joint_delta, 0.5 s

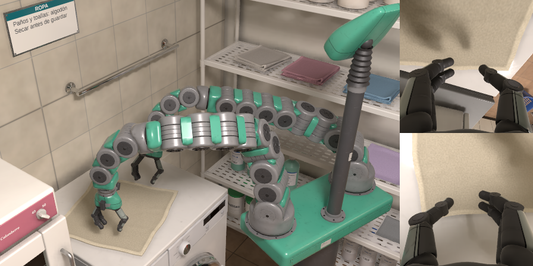R joints -39 24 -8 3 27 28 17, 455 508 927, -18 38 -91, 78 62 10, 46, tips 0 -33 145, 12 31 147, -12 31 147. L joints 37 8 27 19 -50 25 -9, 286 728 925, 1 1 -100, -79 -61 -2, 46, tips 0 32 146, 12 -31 147, -12 -31 147. Camera -899 1138 2051, 71 -46 -53, -55 -84 0

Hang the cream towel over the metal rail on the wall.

R509501490516508478478501t500500500i500500500m500500500 L531508502516483479521499t500500500i500500500m500500500
